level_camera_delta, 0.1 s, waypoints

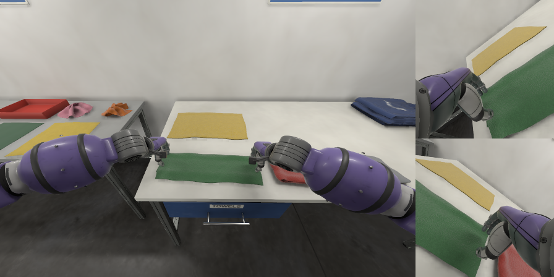R 189 424 353, 1 99 10, 5 -10 99, 41, tips 15 19 124, 21 75 126, 4 75 126, -13 75 122. L -178 426 382, 2 99 10, -6 10 -99, 41, tips 15 -19 124, 21 -75 125, 4 -75 125, -13 -75 122. Base. Head 0 40. Camera 1288, 0 65 76, 100 0 0

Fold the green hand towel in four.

R494510509491500501501t500500500i500500500m500499500r500500500 L505509509491500502501t500501500i500501500m500499500r500500500 B500499500 E502500
